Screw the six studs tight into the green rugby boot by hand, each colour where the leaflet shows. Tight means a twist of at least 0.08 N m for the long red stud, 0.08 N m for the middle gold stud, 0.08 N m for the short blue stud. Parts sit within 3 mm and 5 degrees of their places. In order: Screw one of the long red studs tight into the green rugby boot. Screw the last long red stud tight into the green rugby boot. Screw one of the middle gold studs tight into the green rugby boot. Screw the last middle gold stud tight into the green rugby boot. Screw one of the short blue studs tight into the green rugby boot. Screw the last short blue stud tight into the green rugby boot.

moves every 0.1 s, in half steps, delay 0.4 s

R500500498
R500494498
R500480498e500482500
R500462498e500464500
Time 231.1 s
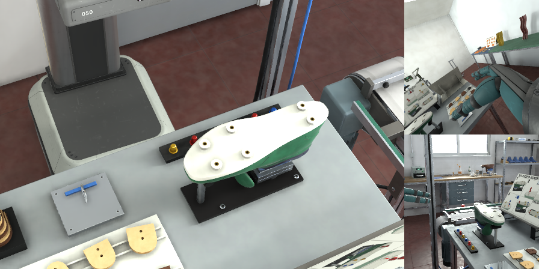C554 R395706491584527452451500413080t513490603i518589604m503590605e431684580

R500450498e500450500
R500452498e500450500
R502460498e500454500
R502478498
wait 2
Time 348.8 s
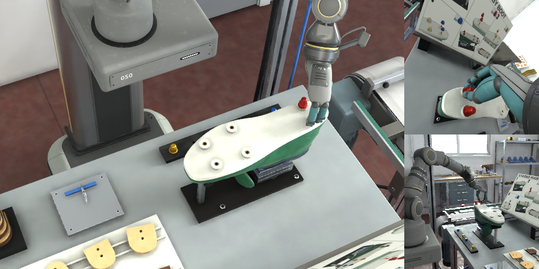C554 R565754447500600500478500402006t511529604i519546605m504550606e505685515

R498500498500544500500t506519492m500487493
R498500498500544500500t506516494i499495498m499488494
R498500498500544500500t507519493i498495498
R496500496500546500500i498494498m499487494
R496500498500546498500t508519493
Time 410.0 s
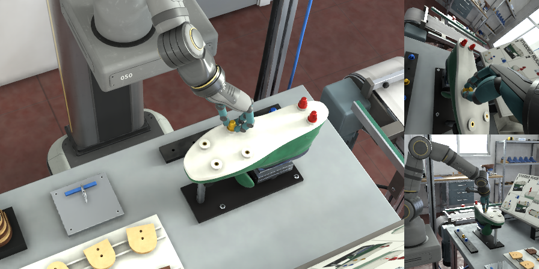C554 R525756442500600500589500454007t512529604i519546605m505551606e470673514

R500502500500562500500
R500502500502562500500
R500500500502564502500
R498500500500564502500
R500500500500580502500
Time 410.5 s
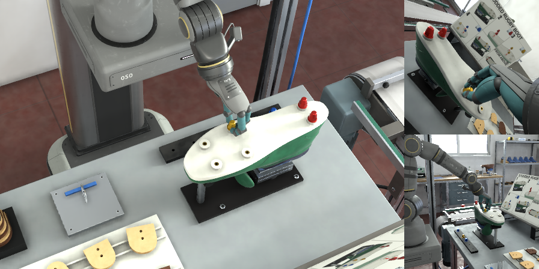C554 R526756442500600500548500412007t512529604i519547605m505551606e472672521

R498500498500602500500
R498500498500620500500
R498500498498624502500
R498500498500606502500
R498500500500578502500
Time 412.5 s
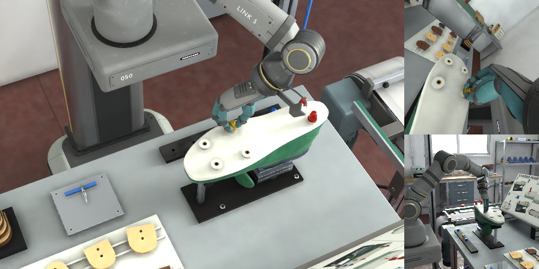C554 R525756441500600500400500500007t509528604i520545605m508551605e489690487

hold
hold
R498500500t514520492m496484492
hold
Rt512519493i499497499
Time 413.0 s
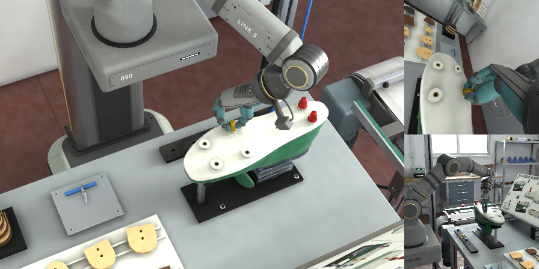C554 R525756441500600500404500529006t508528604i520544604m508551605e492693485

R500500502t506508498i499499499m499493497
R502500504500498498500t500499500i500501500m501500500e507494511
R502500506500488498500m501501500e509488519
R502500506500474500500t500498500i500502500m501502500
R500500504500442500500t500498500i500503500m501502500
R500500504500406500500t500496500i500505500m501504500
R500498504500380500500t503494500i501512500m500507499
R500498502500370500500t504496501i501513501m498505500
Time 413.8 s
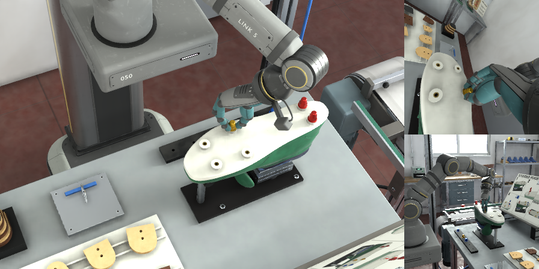C554 R525756441500600500403500526009t507527604i521545604m507552605e493691488

R500496500500368500500i499510501m498502500
R498498500500370500500t503499500i499503501m498499500
R498498500500370500500i499499500m499499500
R498498500500370500500
R498498500498380500500i500498500
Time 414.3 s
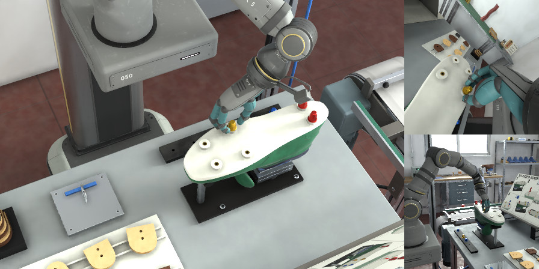C554 R525756442501600500414500449024t510521604i521558605m507559605e485680501

R498498500500394500500
R500500500500406500500
R500498498500418498500
R498498496500428498500
R498498496500436498500
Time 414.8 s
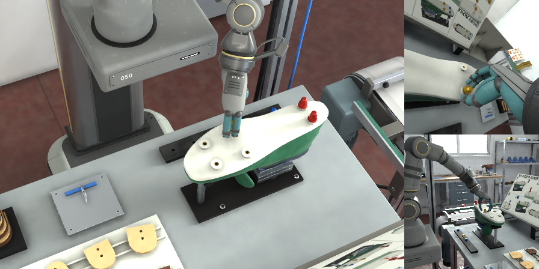C554 R525756442500600500497500400024t513521604i520558605m506558605e473673518

R498500496500438500500
R500500496500434500500
R500498496500426500500
R502498496498418498500
R502498498500406498500
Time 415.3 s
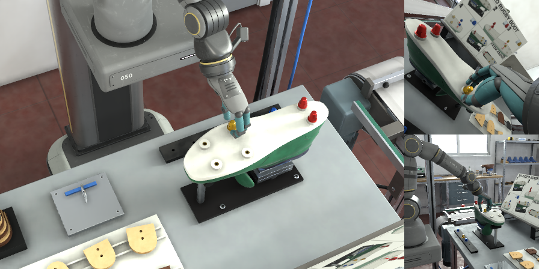C554 R525756443500600501555501416024t513521604i520557605m506558605e471672520

R500498498500390498500
R500498498500378498500
R500500498500372498500
R498492500500396500500
R498476500502440500500
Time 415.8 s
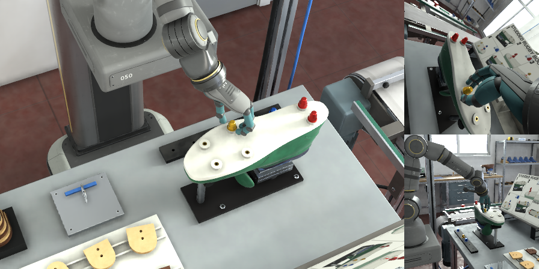C554 R525756442499600500594501466024t513521604i520557605m506558605e472674510

R499456508502482500500
R503442520500502500500
R507446547500506500500
R513466579500506500500
R519488604500506500500
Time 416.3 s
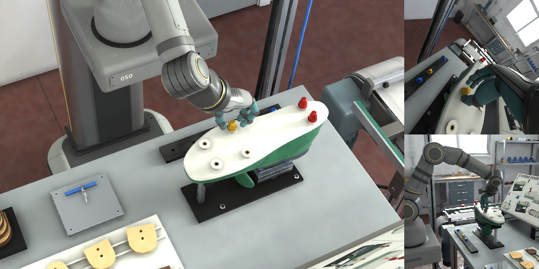C554 R525753442500600500592500539024t513521604i520557605m506558605e473679497

R520500614500506502500
R519520606502506502500
R514550589502506500500
R510582561502506500500
R506602532502506500500
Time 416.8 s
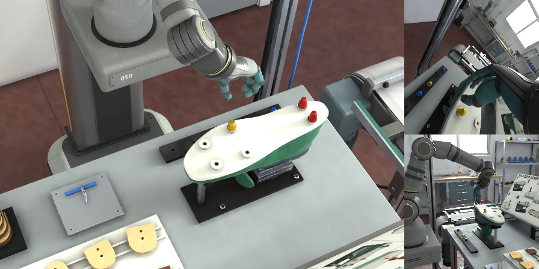C554 R528745458501600499594500535024t513521604i520557605m506558605e471673514

R501612512500506500500
R500616502500506500500
R498612500500506500500
R498604500500506500500
R498590500500506500500
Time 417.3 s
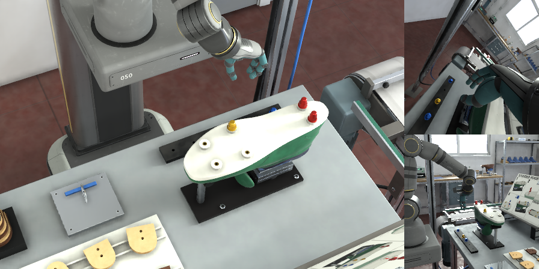C554 R531761474500600500595500531024t513521604i520557605m506558605e472673517

R498572500498506500500
R498548498e501518456
R500524498
hold
hold
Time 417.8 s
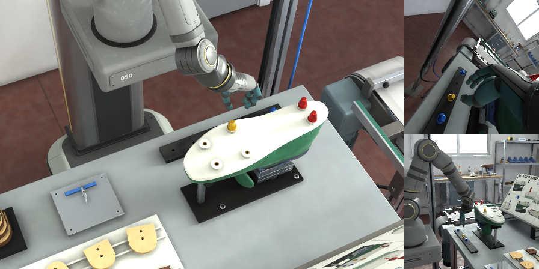C554 R531785474500600500597500526024t513521604i520557605m506558605e476678501

hold
hold
hold
R498516498
R498532498
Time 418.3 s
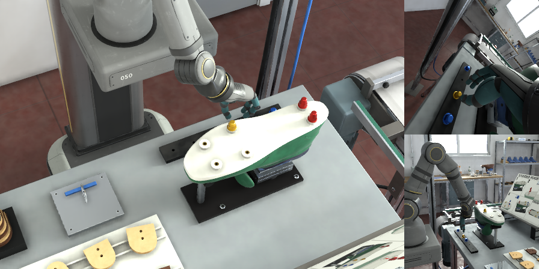C554 R531790474500600499597500525024t513521604i520557605m506558605e476679498

R498544498
R500540498
R500532500
R500522500
R498512500
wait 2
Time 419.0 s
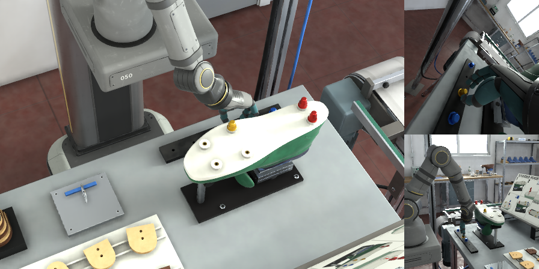C554 R531797474500600500597500525024t513521604i520557605m506558605e476683490

R500500500
hold
Rt500502500i500497500m500497500
Rt500504500i500495500m500495500
Ri500495500m500495500
Rt500504500i500495500m500495500
Rt500504500i500495500m500495500
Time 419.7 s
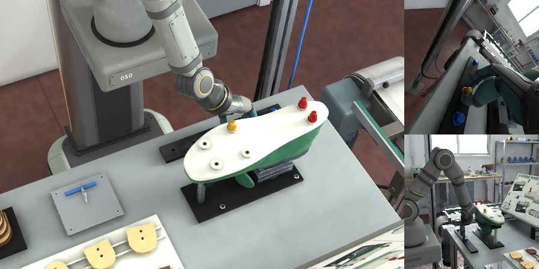C554 R531799474500600499597500525024t513521604i520557605m506558605e476684488

Ri500495500m500495500
Rt500504500i500494500m500495500
Rt500499500i500494500m499500500
Rt500501500i499496500m500498500
Rt500506498i499498498m500497498
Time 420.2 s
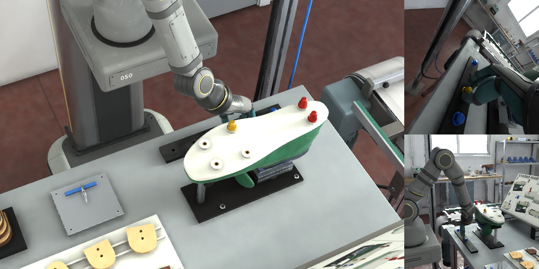C554 R531799474500600499597500525011t513526604i520550605m506550605e476684489

Rt501511497i498497498m500495498
Rt501512497
Rt501509498
R500492498t501508498
R500480498502498500500t501509497m499494497
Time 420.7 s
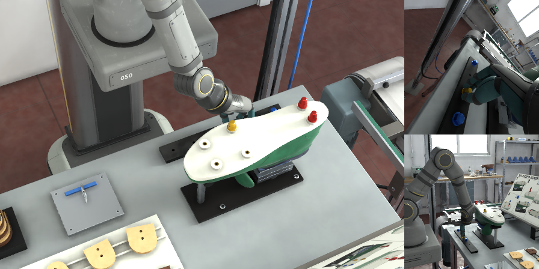C554 R531799474500600499597500525009t512526605i520546606m506549606e476684489

R500458498502490500500t501507498
R500436500500480500500
R498412500500472500500m500495498
R498394500500470500500t501508498
R498380498500470500500t501510497i500496498m500494497
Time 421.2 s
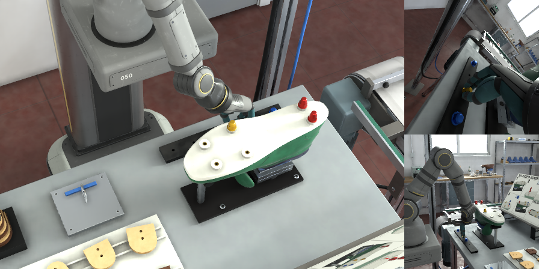C554 R531797474500600500597500526008t513527604i520547605m505549606e476683491

R500374498502472500500t501511497i499495498m500493497
R500372500502472500500
R500372496502472500500
R499376482502470500500
R501386462502470500500
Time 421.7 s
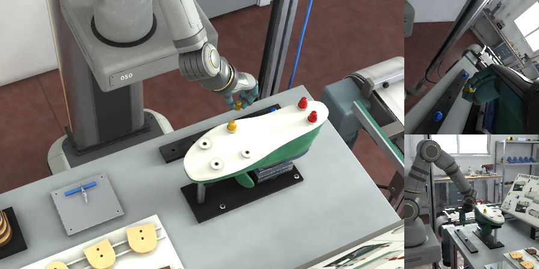C554 R531775474500600499589500546008t513527604i520546605m505549606e474675507

R501420426502470500500
R503458396500472500500
R504486374500472500500
R505496368500472500500
R505500368500472500500
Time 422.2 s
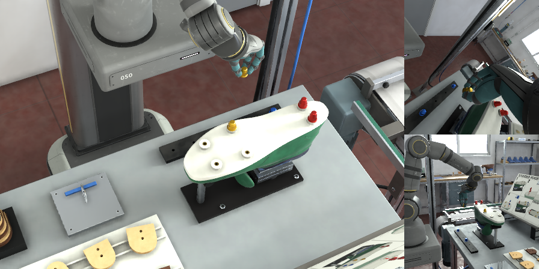C554 R531747470500600500576500565007t513528604i520546605m506549606e473674510

R505504372500472500500
R503516390500470498500
R502528416500470498500
R501538452498472500500
R499538480498474500500
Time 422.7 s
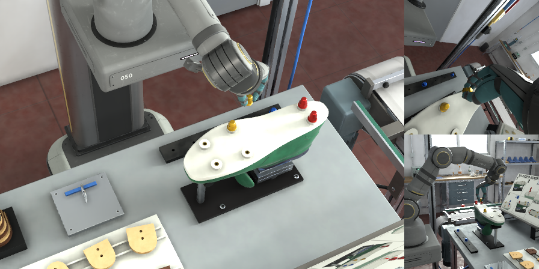C554 R532743442500600500560500580007t513528604i520547605m506549606e481690483

R500526496498482500500
Rt500507498i500498499m499494497
hold
hold
R498510500
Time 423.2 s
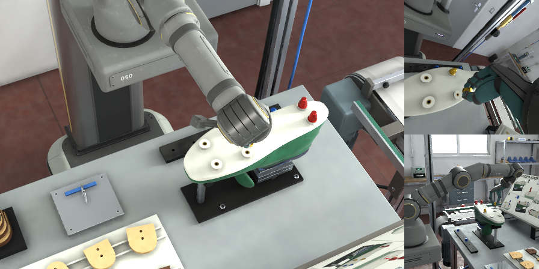C554 R532750428500600500540500592007t513528604i520546605m506549606e488709471

R496520502
R496522502
R498518500
R500512500
R500510498
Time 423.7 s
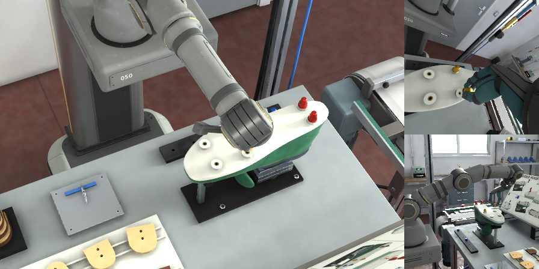C554 R532752428500600500538500592008t513527604i520547605m505549606e488708471

R498506500
R498506500
hold
R498504498t499509497i499497499
Rt499510497m500493497
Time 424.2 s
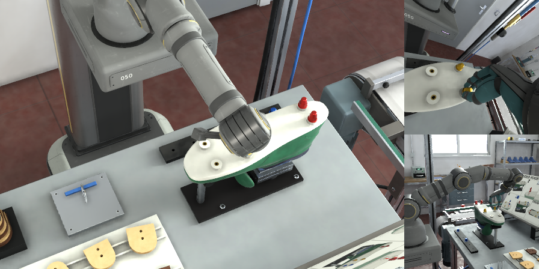C554 R532755428500600500538500592008t513528604i520547605m505549606e488708471

Rt499511497
hold
R498504498500508500500t500512496i499496499m500492496
R500502498500544500500t500513496i499495499m500491496
R500500498500588500500
R500500500500618500500
R500500500502628500500
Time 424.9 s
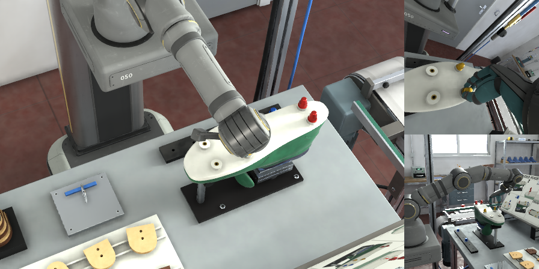C554 R532755428500600500540500592007t513528604i520547605m505549605e487708471

R500500500502630500500
R500500500500630500500
R500500500500630500500
R500500500500628500500
R498500500500618500500
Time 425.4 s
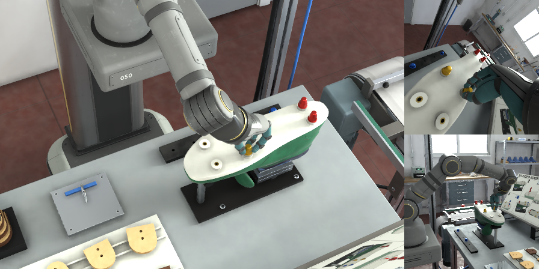C554 R532755428500600500595500531007t512528604i520545605m505549606e476687485

R498502500500608500500
R498502500500598500500
R500502500500590500500
R500502500500584500500
R500502500500584500500e548504529
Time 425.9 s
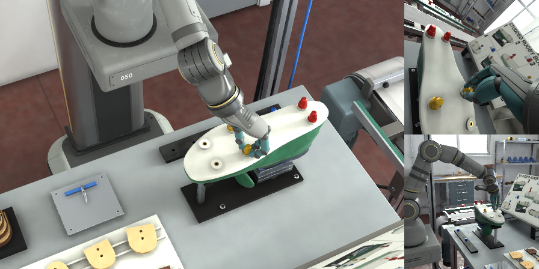C554 R532755428500600500579501439007t511528604i520546605m505550606e476676504

R500502500500594500500
R500502498500604502500
R500500498500616502500t502508498i499497499m499492497
R500500498500624504500t501505498i500499499m500493497
R498500498500628502500
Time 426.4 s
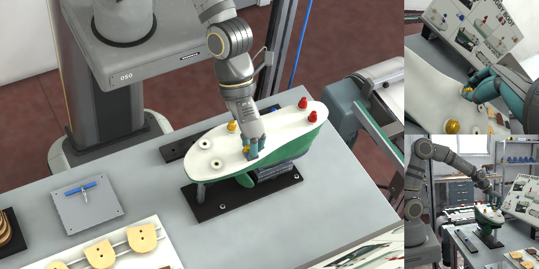C554 R532755428501600501520501402007t512528604i520546606m505550606e485676512

R500500498500624502500
R500500500500588502500
R502500500500544502500t501507498
Rt502506499
hold
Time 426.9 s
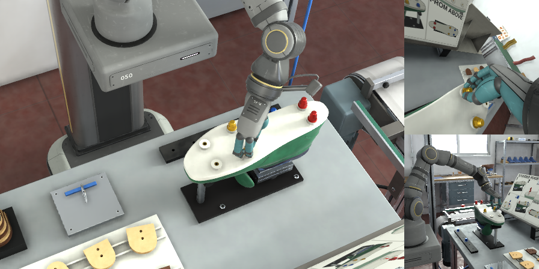C554 R532755427501600500431501427008t512527604i521546605m506550606e504686510

hold
R500500502t501503499m499496499
R500500502500496500500t500500499i500499500m500499500
R500500502500484500500t500499500i500501500m500501500
R500500502500466500500t500498500i500502500m500502500
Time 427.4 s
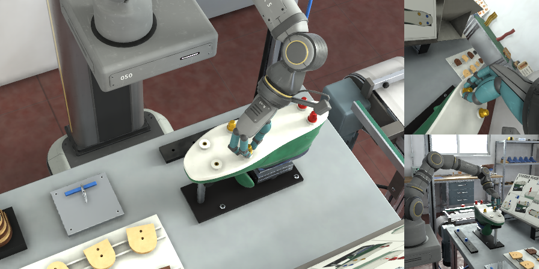C554 R532755427500600500419500442008t512527604i521546605m506550606e508690508

R498500500500432500500t500498500i500502500m500503500
R498500500500400500500t500497500i500502500m500503500
R498500500500380500500t500496500i500508500m500506500
R498500500500378500500
R498498500500386500500t501499500i499506500m500503499
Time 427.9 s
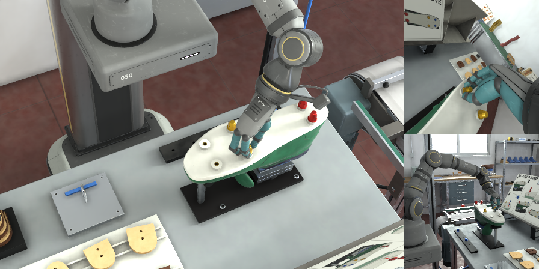C554 R532756428500600500432500426012t512525604i521549605m506552606e504686510

R498498500500396500500i499502500
R498498500500406498500
R498498498500414498500
R496498496500418498500m500499500
R498498496500416500500
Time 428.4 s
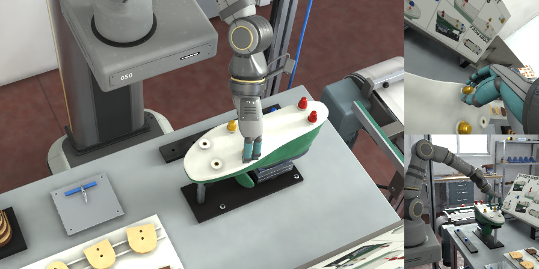C554 R532756428499600501517501402022t512522604i520557605m506557605e486676512

R498498496500406498500
R500498498502396498500
R502496496502386496500
R502496498502378496500
R500498498502374496500
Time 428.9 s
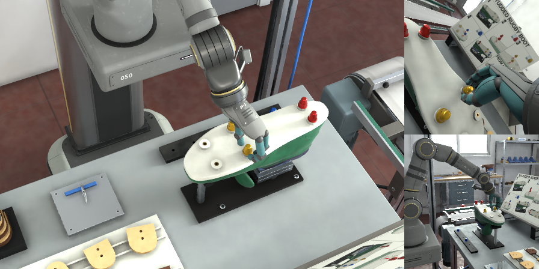C554 R532756428498600500576501435021t513522604i520557605m506556605e477676506

R498500498502374498500
R496500498504374498500
R496500498504378500500
R496500498502414500500
R498500500502458500500
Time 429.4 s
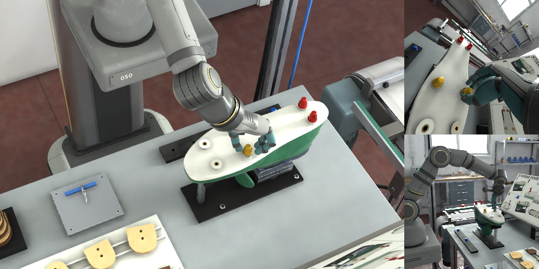C554 R532755428500600499597501524021t513522604i520557605m506556605e477686487

hold
hold
hold
Rt500501500i500498500m500499500
Rt500504500i500495500m500496500
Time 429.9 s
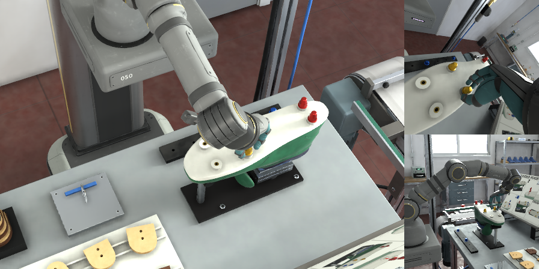C554 R532756428500600500568500574021t513522604i520557605m506556605e482698475

hold
Ri500495500m500496500
Rt500503500i500495500m500496500
Rt500503500i500495500m500496500
Rt500499500i500495500m500496500
Ri500494500m500501500
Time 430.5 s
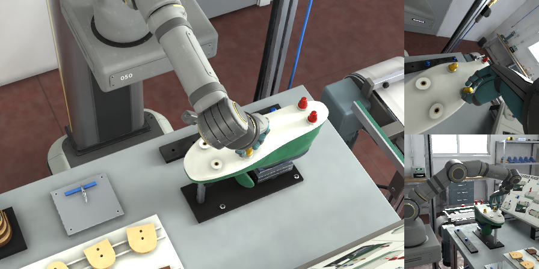C554 R532756428500600500568500573014t513526604i520552605m506552605e482698475

Ri500494500m500501500
Rt500506499i499498499m500498499
Rt501511497i498496497m499495498
Rt501515496i498494496m499493497
R498500498500504500500t501513496
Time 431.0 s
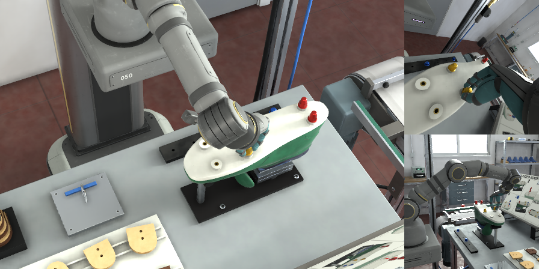C554 R532755428500600500568500573011t513525604i521546607m506551605e482698475

R500500498500540500500i498493497m500492497
R502500498500584500500e474432556
R502500500500618500500
R500500500500628500500t500513496
R500500500500630500500
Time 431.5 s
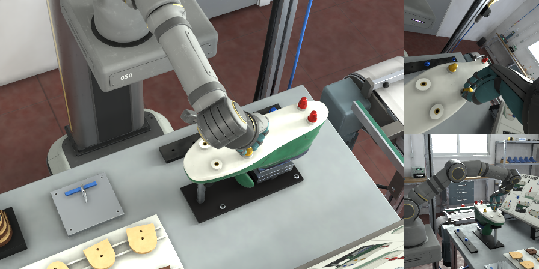C554 R532755428500600500573500569007t513528604i520546605m505550605e481697477

R498500498500628500500i499495498
R498500498500622500500
R498502498500614502500
R498502500500604502500
R498502500500594502500
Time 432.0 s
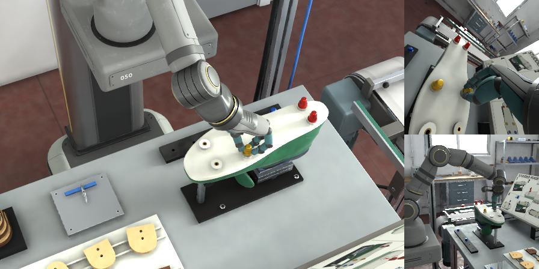C554 R533755428500600500597500478007t511527604i520544605m506550605e476679497

R500502500500584500500
R500502500500584500500
R500502500500588502500t503511497m499490496
R500502498500596502500e567516520
R498502498500606504500
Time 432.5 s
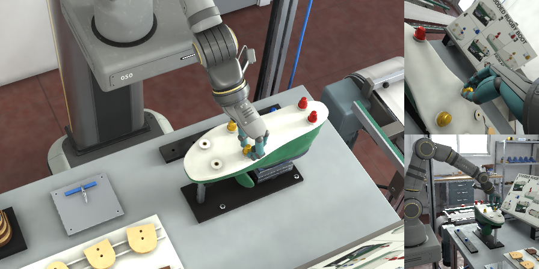C554 R533755428500600501550500413007t511529604i520545605m506551606e480675510

R498500498500618504500
R498500498500626504500
R498500498500630502500t502512496i499495498m499489495
R498500500500630502500
R498500500500628502500
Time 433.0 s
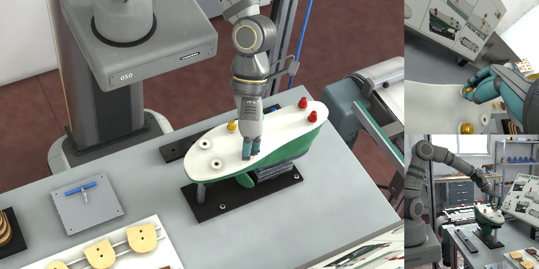C554 R533755428501600501474501403007t512529604i520546605m506551606e495679513

R498502500500596502500
hold
R500500502502514500500
hold
hold
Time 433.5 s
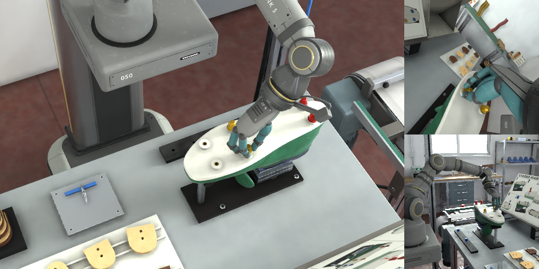C554 R532755427500600500405500469007t513528604i520545605m505550606e513697503

R500500502t501511497i499496499m499490496
R498500504500494498500t501505498i499498499m500496498
R498500504500482500500t500499500i500500499m500501500
R498500504500464500500i500501500
R500500502500432500500t499499500i500501500m500502500
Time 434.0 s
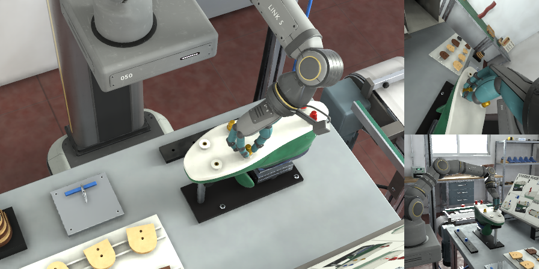C554 R532756427500600500403500475007t513528604i521546605m505550606e514699501

R498500502500402500500t499498500i500502500m500503500
R498498502500384500500t499496500i500503500m500505500
R500498502500378500500t499494500i500509499m500505500
R502500500500376500500t500496500i500509499m500503500
R502500500500376500500t500499500i499506500
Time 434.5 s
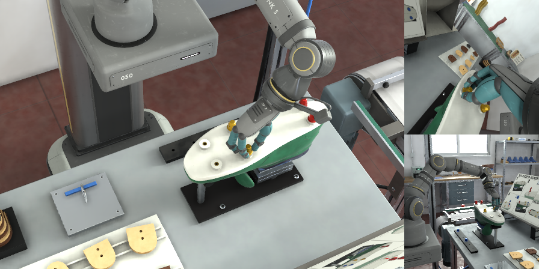C554 R532756428500600500418500442012t513525605i521549606m505552605e509690508

R500500502500384498500i499502501
R500498502500392498500i499499501
R498498500500402498500i500499500
R498498498498410500500
R498498498498416500500
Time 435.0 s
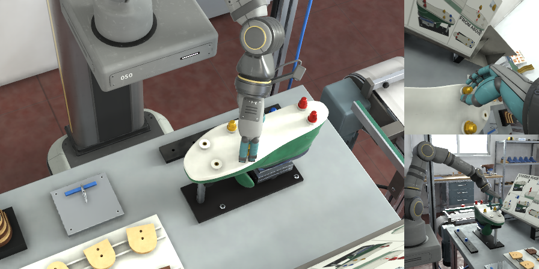C554 R532756428500600501499501400023t513521605i520558605m505557605e490677513

R498498498498414498500
R500496498500406498500
R500496498500398498500
R502496498500388496500
R500498498500382496500
